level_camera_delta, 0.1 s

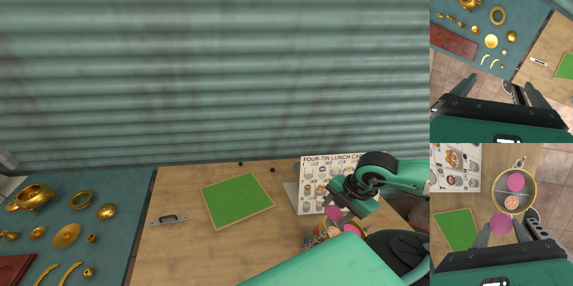R 388 506 252, 0 100 0, 39 0 -92, 51. L -548 288 242, 0 100 0, 94 0 34, 110. Base. Head -20 40. Camera 790, 0 64 76, 100 0 0

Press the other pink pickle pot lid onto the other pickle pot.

R528512481500524500486 L499500500 B500500500 E500500
